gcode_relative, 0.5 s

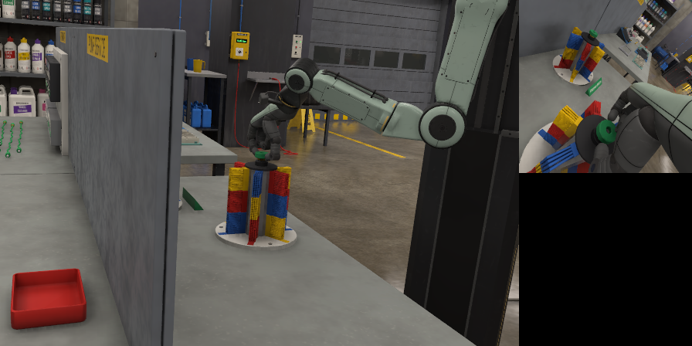R 165 -475 215, 0 0 -100, -42 -91 0, 28, tips 22 24 128, 22 89 131, 8 52 90, -13 48 80. Base. Camera 1351 322 510, -81 -55 -23, -57 82 7

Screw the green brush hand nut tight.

G91 G1 X-0.6 Y-2.0 Z-0.2 A0.2 B0.1 C32.2 S28.3
